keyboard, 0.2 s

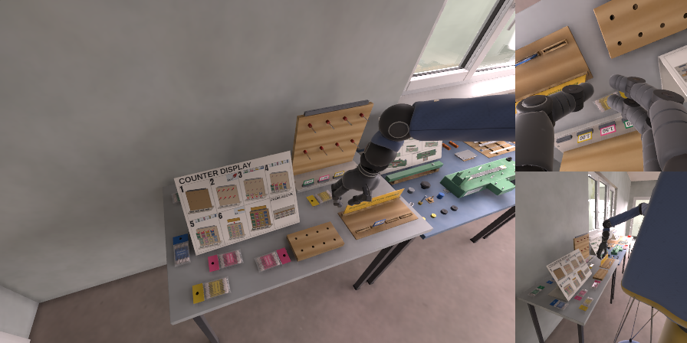R 318 668 521, -5 99 14, -99 -7 12, 19, tips 0 -22 177, 15 20 178, -15 20 178. Base. Camera 1595, 0 70 71, 100 0 0

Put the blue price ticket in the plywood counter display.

> d39 f15 s8 i3 e13 j4 x1
